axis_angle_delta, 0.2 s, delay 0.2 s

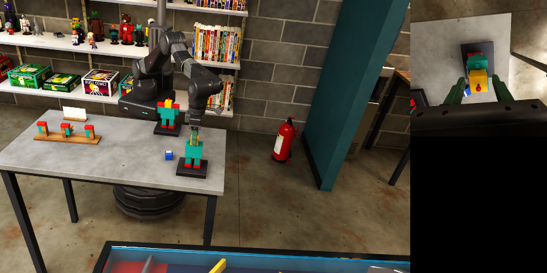R 571 503 169, 0 0 -100, 97 23 0, 52. Base. Camera 1576 818 852, -81 -22 -54, -31 95 8

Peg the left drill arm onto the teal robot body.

position: 0.1 -1.4 2.3
base: 0.0 0.0 0.0
